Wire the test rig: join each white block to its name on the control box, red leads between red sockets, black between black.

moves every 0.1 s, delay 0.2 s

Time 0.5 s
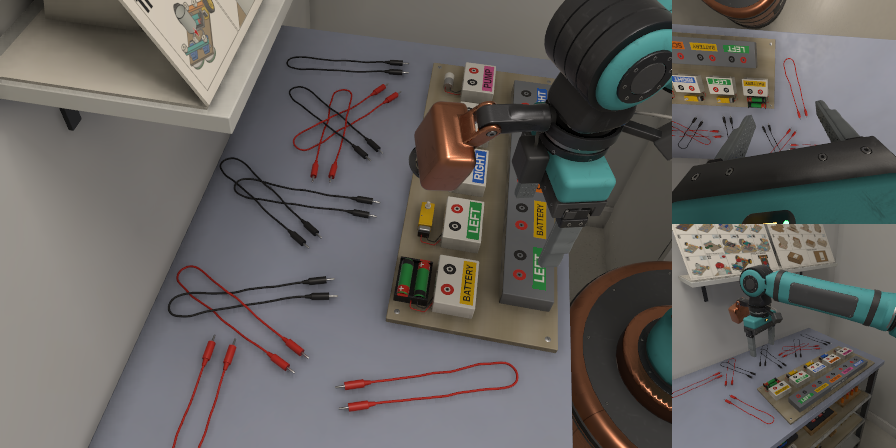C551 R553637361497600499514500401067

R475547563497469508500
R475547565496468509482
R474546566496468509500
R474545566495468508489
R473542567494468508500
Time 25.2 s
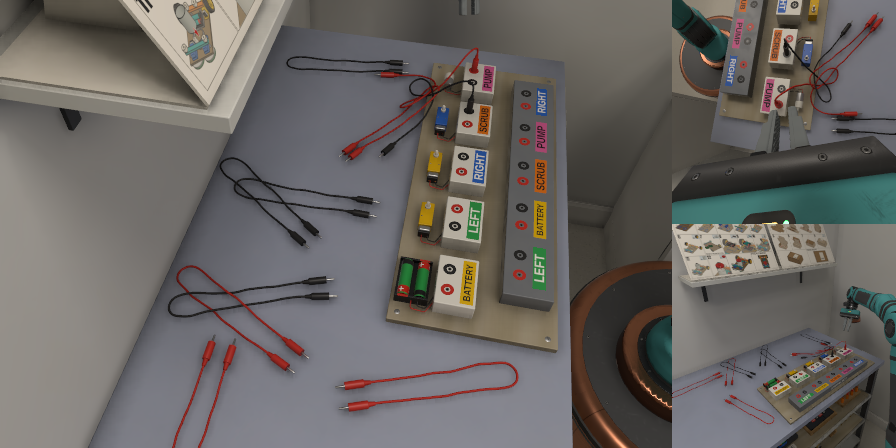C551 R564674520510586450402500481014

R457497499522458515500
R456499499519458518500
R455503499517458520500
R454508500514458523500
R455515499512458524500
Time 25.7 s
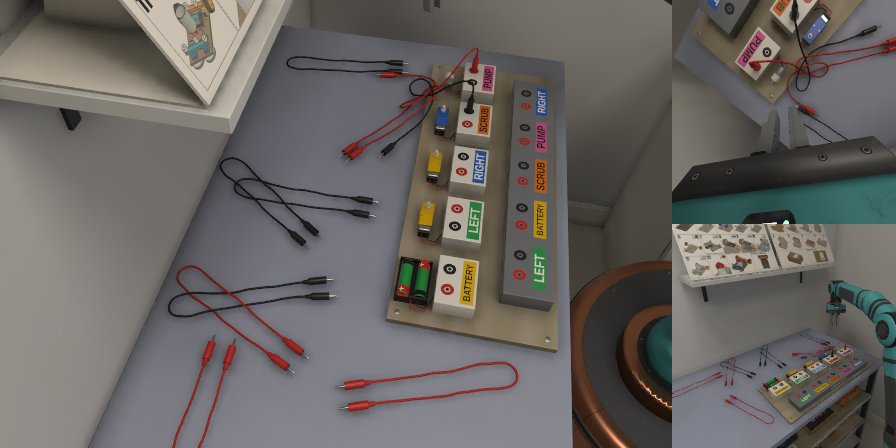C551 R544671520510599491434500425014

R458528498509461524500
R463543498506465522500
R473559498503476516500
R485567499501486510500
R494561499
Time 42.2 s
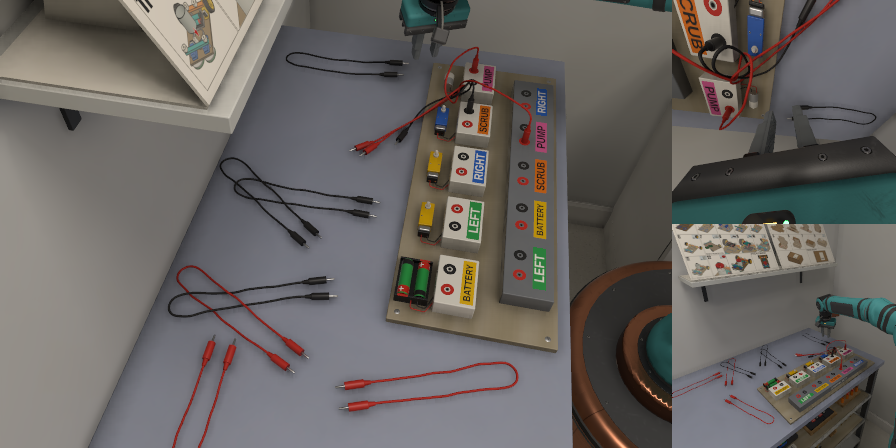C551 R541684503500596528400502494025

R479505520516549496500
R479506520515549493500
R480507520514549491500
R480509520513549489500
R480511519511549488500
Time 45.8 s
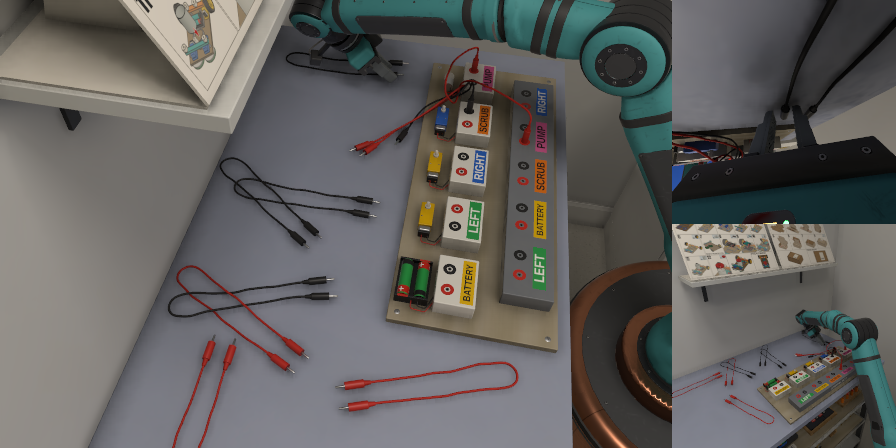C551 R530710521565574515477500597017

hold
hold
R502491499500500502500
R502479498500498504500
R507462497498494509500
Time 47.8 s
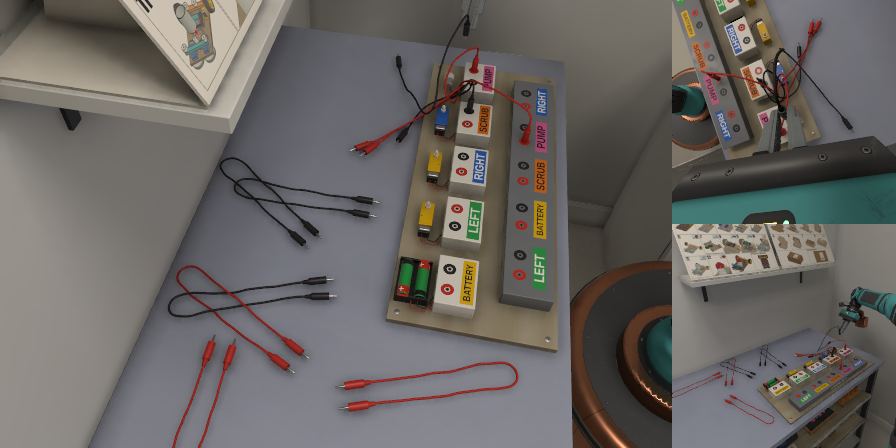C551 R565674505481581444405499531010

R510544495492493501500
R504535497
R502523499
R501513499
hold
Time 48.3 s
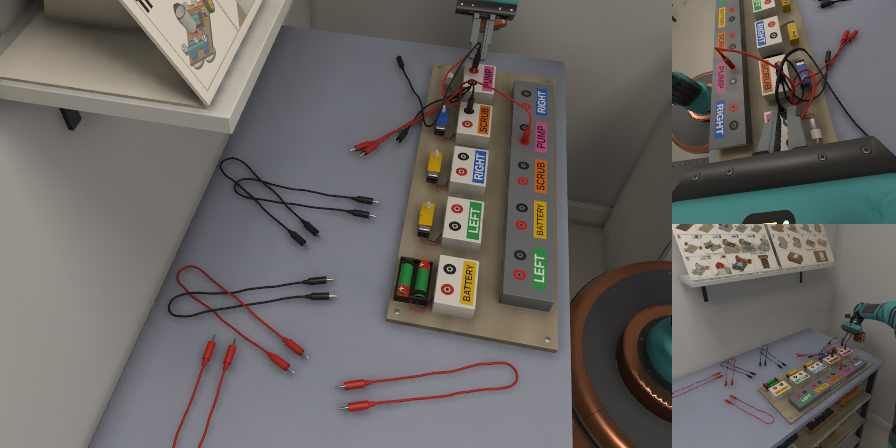C551 R569690504486571431402500520010

R501502499
hold
hold
hold
hold
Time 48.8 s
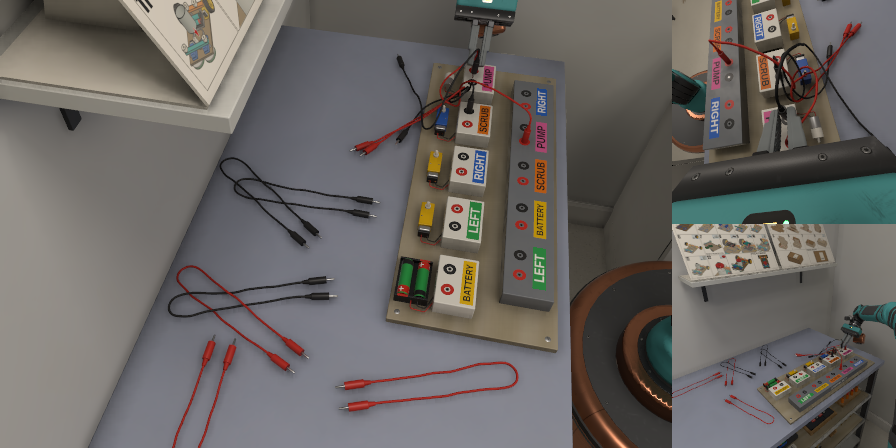C551 R569692504486571431402500520010

hold
R501501499
R501504499
R501506499
R501506499
R501506499
R501506499
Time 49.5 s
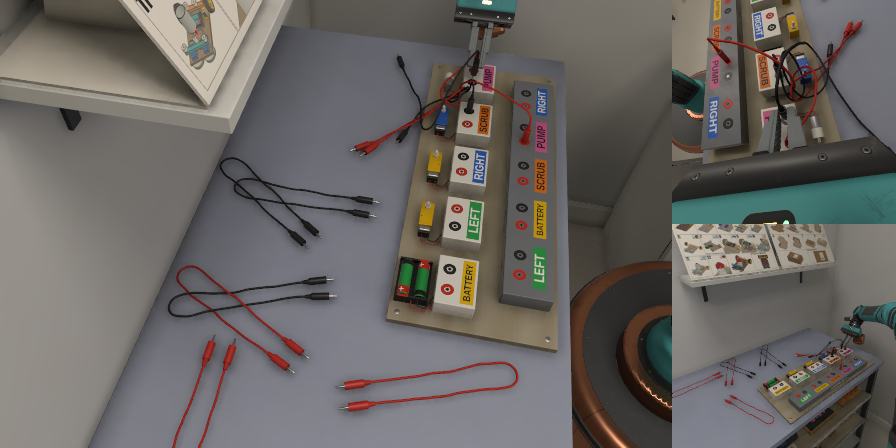C551 R569693504486571431402500520010

R501506500
R501507500
R501509500
R501509500501501500500
R501509500
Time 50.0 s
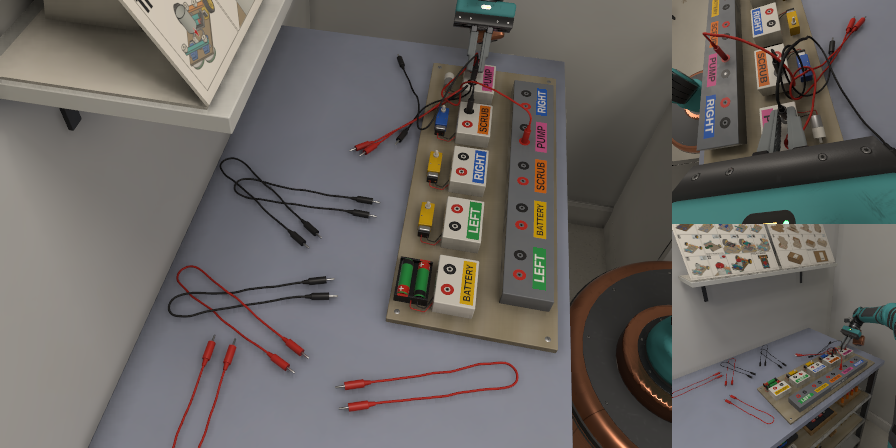C551 R569696503486571431402500520010

R501510499502500499500
R500512499
R500512499503500499500
hold
R501508498
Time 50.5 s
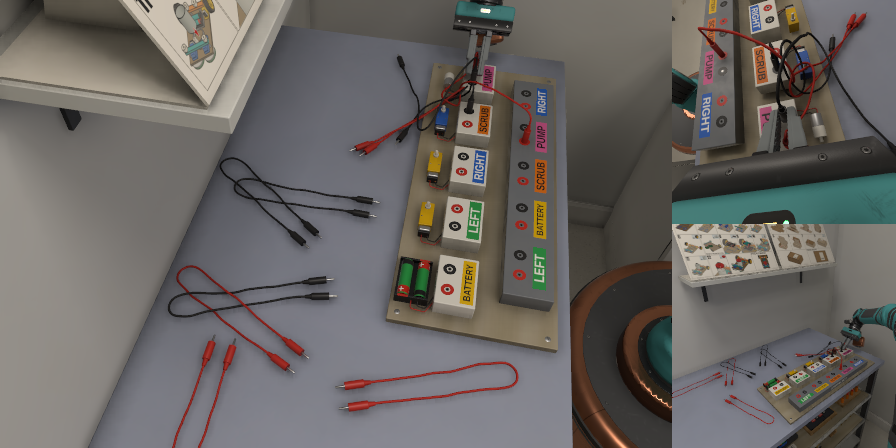C551 R569698504486571431402500520011

hold
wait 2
R501503498501500500500
R501500499500500500511
R501499499
hold
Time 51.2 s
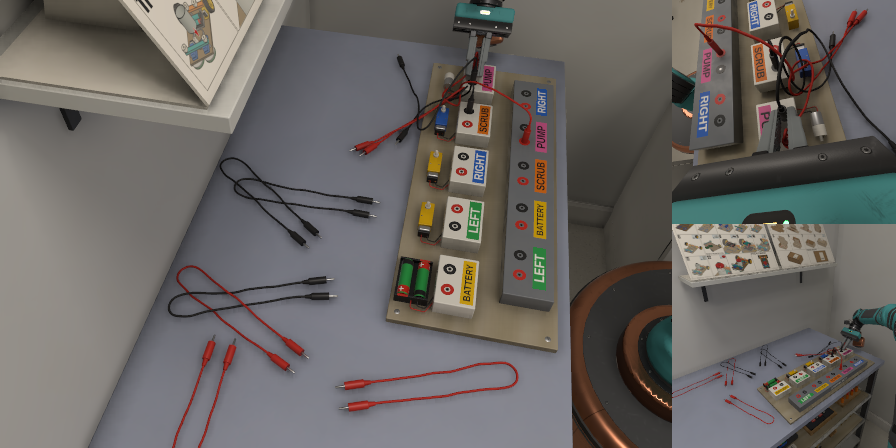C551 R569698504485571431402500520011

hold
R502496500
R502489507
R504479515
R504462519502500499500
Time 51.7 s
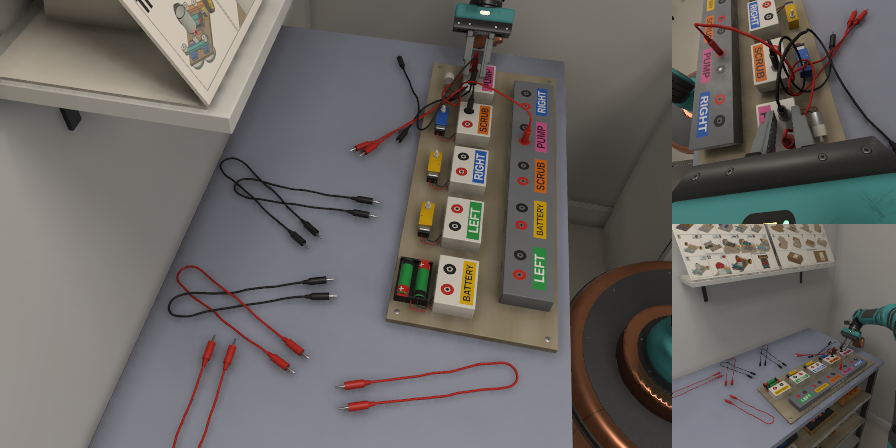C551 R569698504486571431402500520022

R503448519505499499500
R497435513510497498500
R491430509517495497500
R480439508528493496500
R471454510538490495500
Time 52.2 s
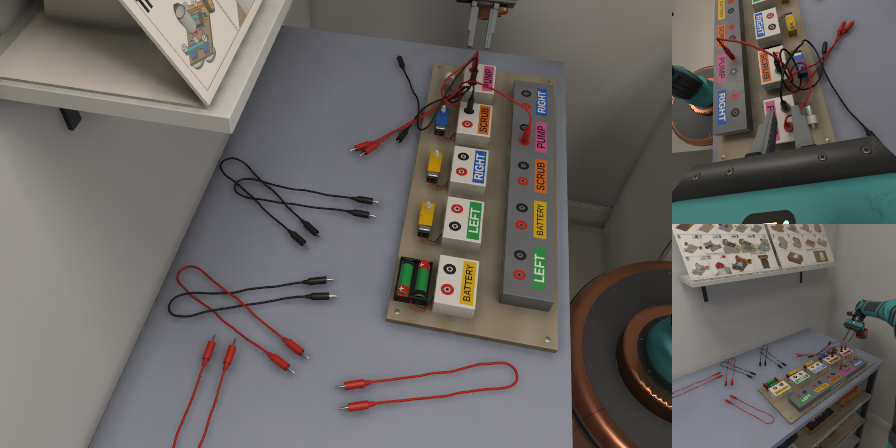C551 R570681511488576436402500519022

R464472512545489496500
R461484513548488497500
R460493514549487499500
R459500515549487500500
R458509516550487502500
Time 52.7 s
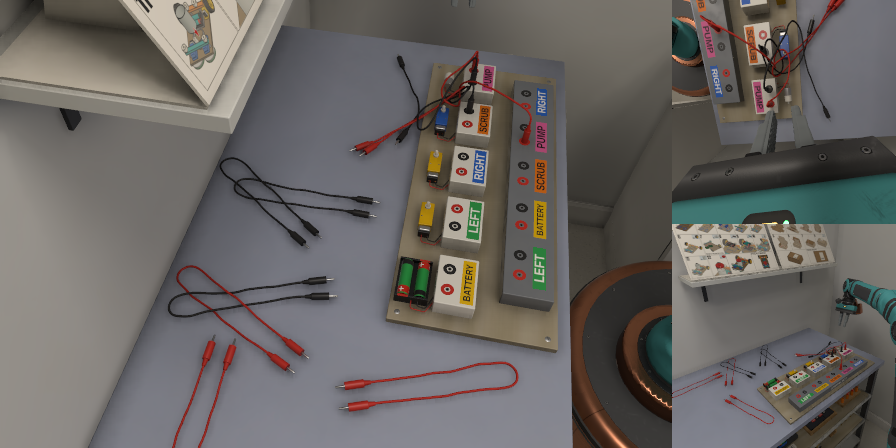C551 R557666516500599484400501505022

R459519516548487504500
R464538515542488505500
R471555513533490505500
R480570511521493504500
R489574508
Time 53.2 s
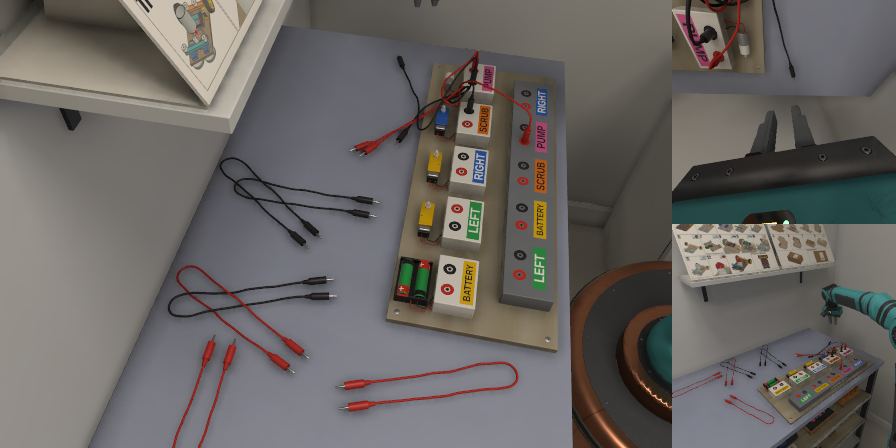C551 R541673523495588548401501488022

R495565505505498501500
R499551504
R500530503
R501515501500500501500
hold
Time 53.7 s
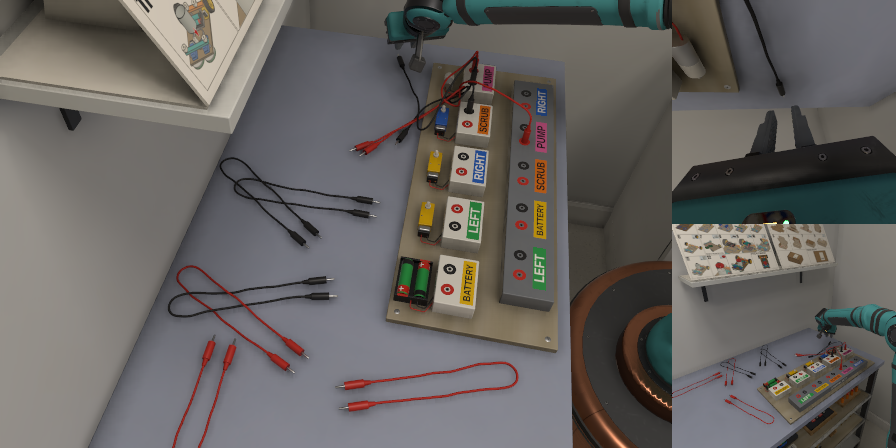C551 R537699527491580560401501483022

R501501499
hold
hold
hold
R500505505
R500511510
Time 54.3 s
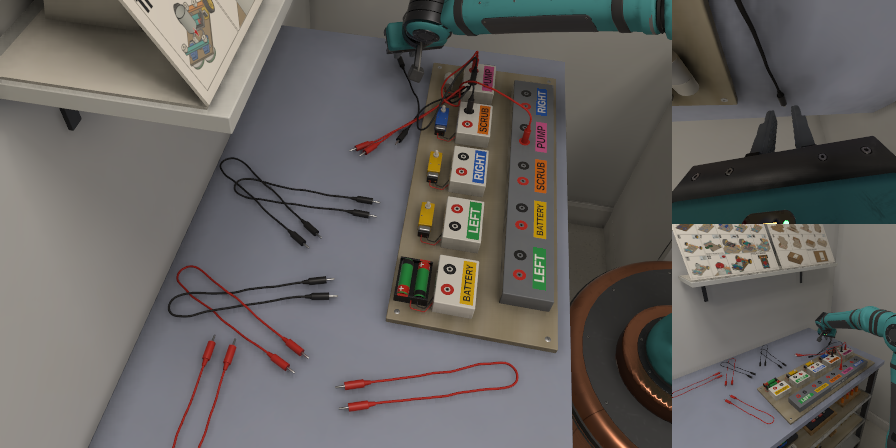C551 R537702527490580559401500483022

R500516513
R500517511
R500516507
R501514504
R501509501
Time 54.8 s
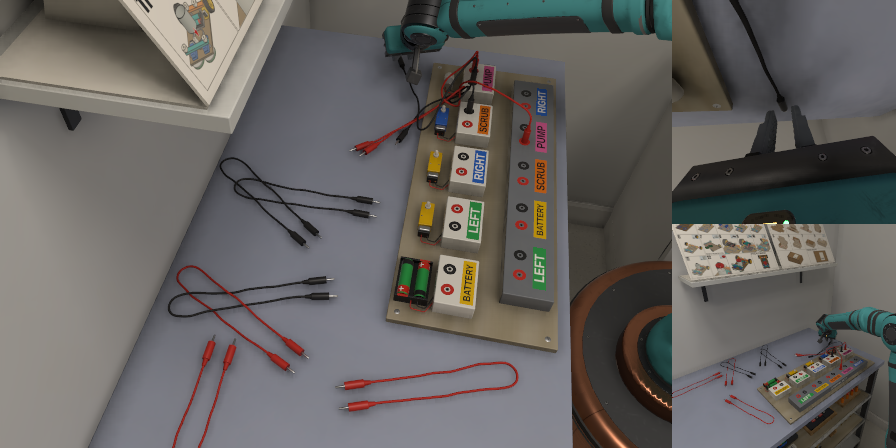C551 R536707531490580559401500483022

R501504500
hold
hold
R501499499500499500478
hold
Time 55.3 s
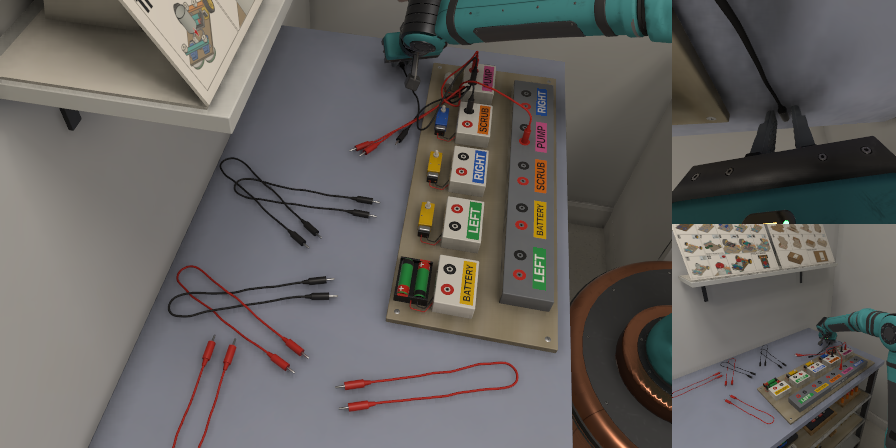C551 R536711532490580559401500483022

hold
hold
R501496500
R501485500499501500500
R501470500498502500500
R502449500496504500500
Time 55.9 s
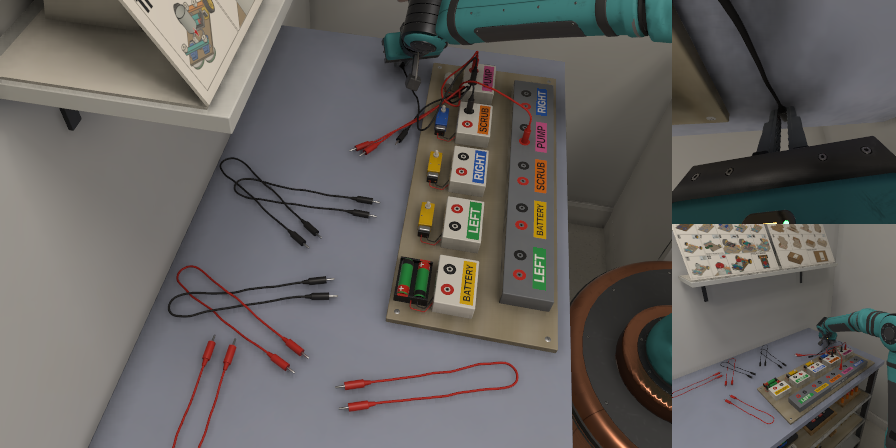C551 R536710532490580559402500483011

R504434501494505499500
R506423503493506499500
R509419505492507499500
R513419508491508499500
R518421511490510499500
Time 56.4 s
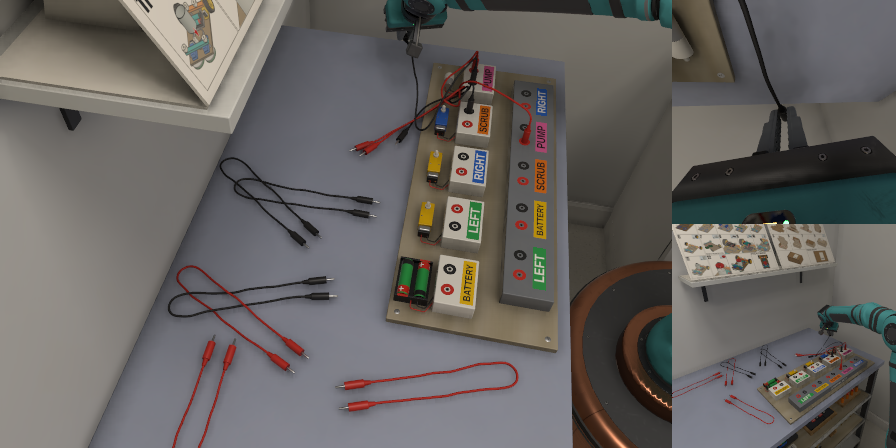C551 R537688533494584554401500489011

R525424517488512500500
R532430519486515500500
R541441512481521502500
R547455499476526503500
R548473479471531506500
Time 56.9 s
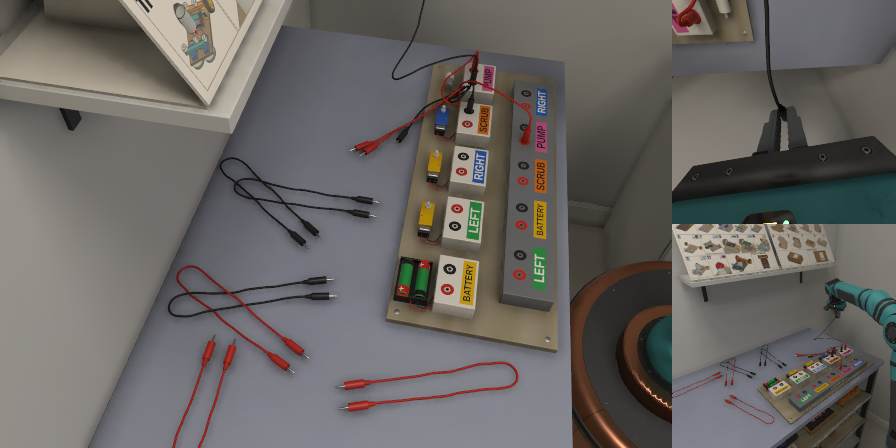C551 R545660538501591542400499503011

R546488462469533508500
R542501448469533511500
R538509441471532514500
R535515436473531516500
R532518434475531519500
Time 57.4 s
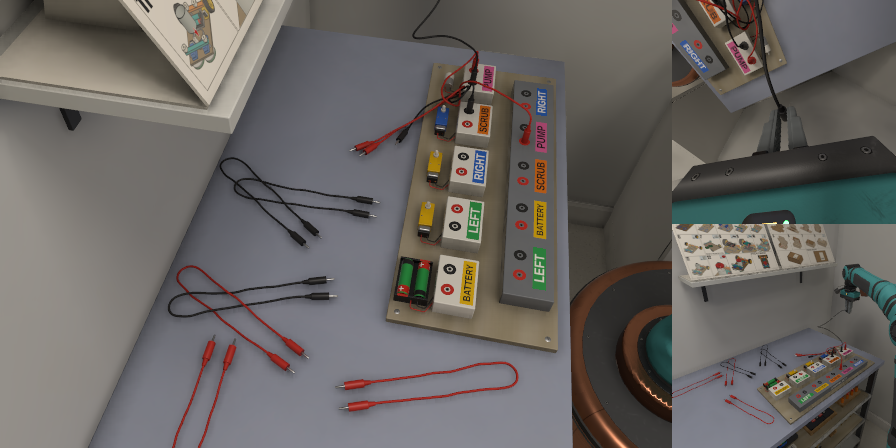C551 R564649528498600499412499547011

R531520433477530520500
R530522433479530522500
R529524434482530523500
R529526435484530525500
R529530436487530526500
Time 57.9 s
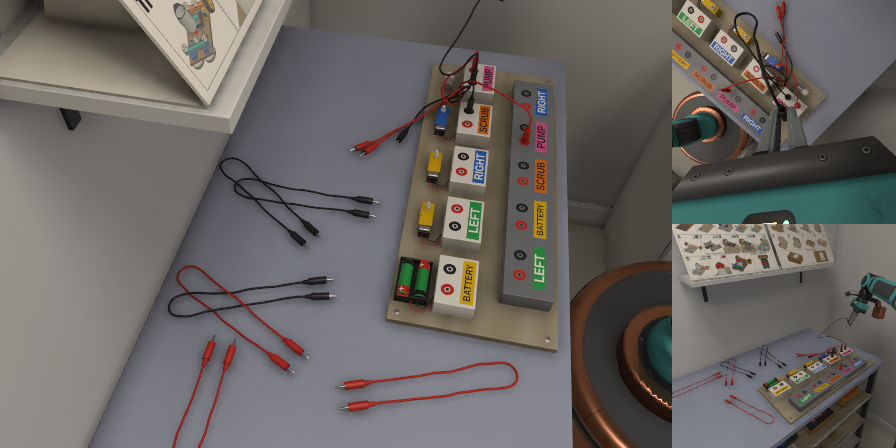C551 R577657501465590474440499580011

R528535439489528525500
R525545447492525522500
R521554458494520518500
R514557472497513512500
R509553484499507506500
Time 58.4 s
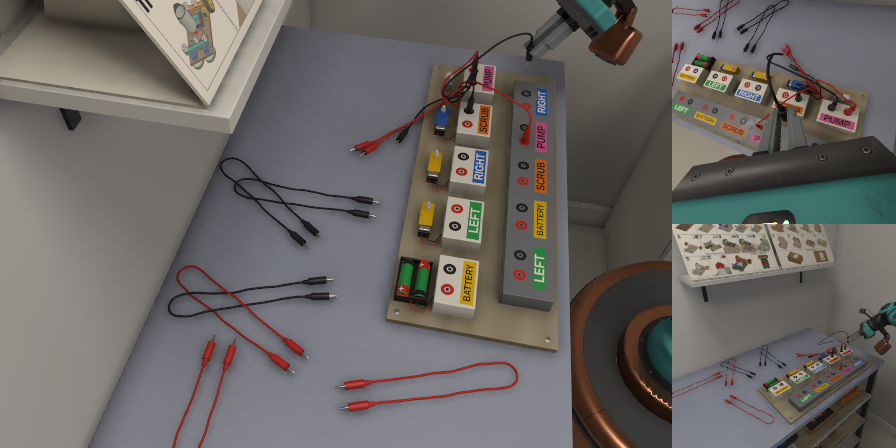C551 R587671476427566483477500597011

R504541494
R502529498500501500500
R501517500
R501509500
R501503500
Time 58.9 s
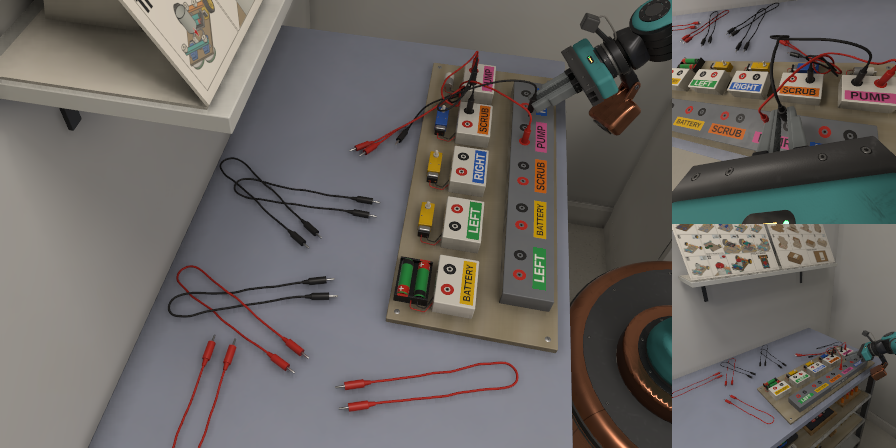C551 R589690471421560488485500599011

hold
hold
hold
hold
hold
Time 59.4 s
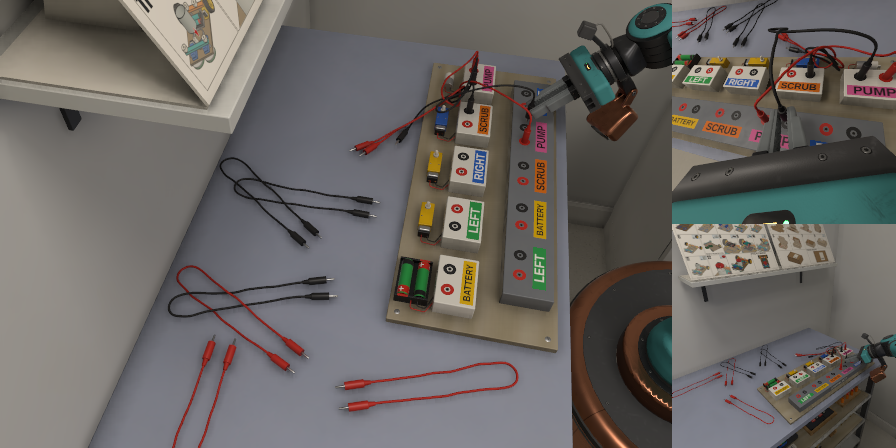C551 R590692471421560488486500599011

R501499500
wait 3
R502499500
R501501500
R501503499
R501505499
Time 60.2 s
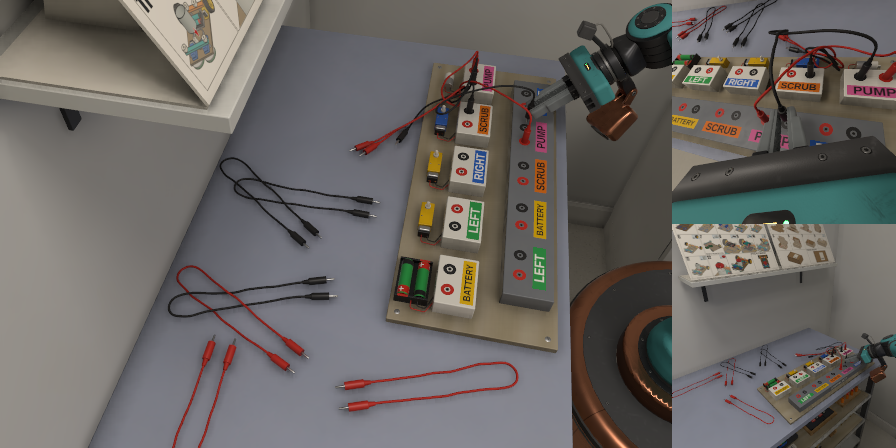C551 R589692471421560488485500599011

R501506499
R501506499
R501506500
R501506500
R501506500
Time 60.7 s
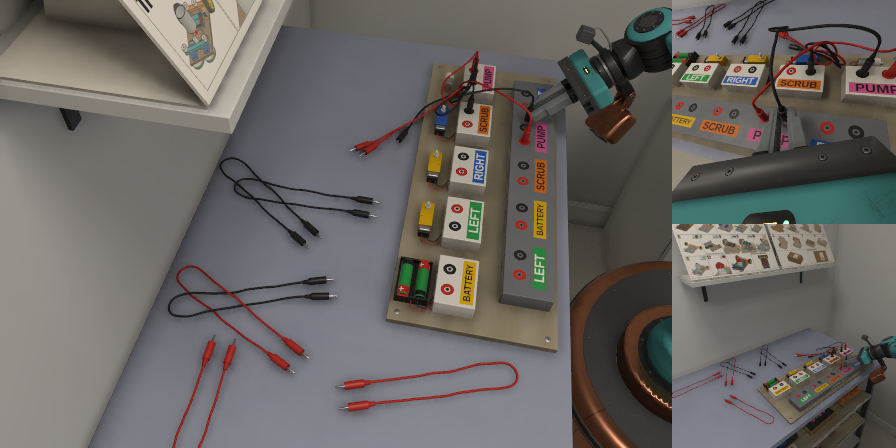C551 R589694471421560488485500599011

R501507500500500499500
R500508500
R500508500
R500509500
R500510500500500498500
